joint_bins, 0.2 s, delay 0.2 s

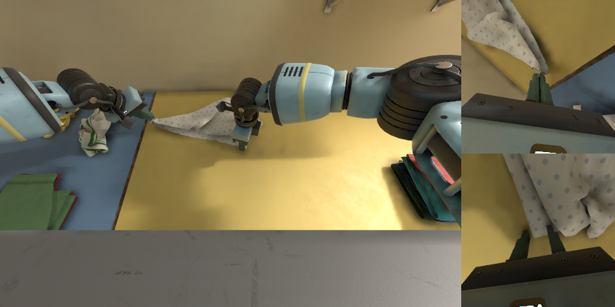R joints 116 12 -112 78 -91 68 -4, 549 -47 15, 5 -2 -100, 95 -31 5, 35. L joints 111 56 -97 96 -102 47 -112, 615 279 80, 44 -28 -85, -31 85 -43, 1. Torso joints 388. Base. Head 0 58. Camera 190 0 516, 53 0 -85, 0 -100 0

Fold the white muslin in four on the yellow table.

127 128 128 126 128 128 126 68 128 128 128 128 128 128 128 0 128 128 128 128 128 128
